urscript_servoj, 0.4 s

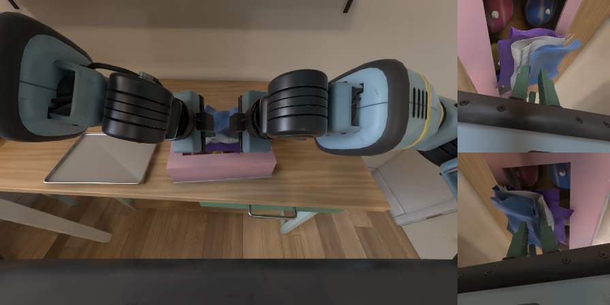R joints 116 29 -77 127 54 -85 -2, 489 -18 129, 60 32 -74, -77 -1 -63, 20. L joints 150 32 -112 130 60 -58 17, 491 48 130, 61 -31 -73, 77 4 63, 16. Torso joints 367. Base. Head 0 52. Camera 204 0 401, 61 0 -79, 0 -100 0
servoj([2.0264, 0.5029, -1.3499, 2.2118, 0.9470, -1.4809, -0.0268]) # right
rq_move(209) # right
servoj([2.6130, 0.5587, -1.9577, 2.2667, 1.0476, -1.0059, 0.3016]) # left
rq_move(217) # left
set_torso([0.367])
set_base([0.000, 0.000, 0.0000])
set_head([0.0001, 0.9083])

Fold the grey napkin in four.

servoj([2.0390, 0.4999, -1.3372, 2.2431, 0.9628, -1.5086, -0.0026]) # right
rq_move(196) # right
servoj([2.6404, 0.5604, -1.9489, 2.2997, 1.0661, -1.0205, 0.3228]) # left
rq_move(194) # left
set_torso([0.366])
set_head([-0.0009, 0.9081])
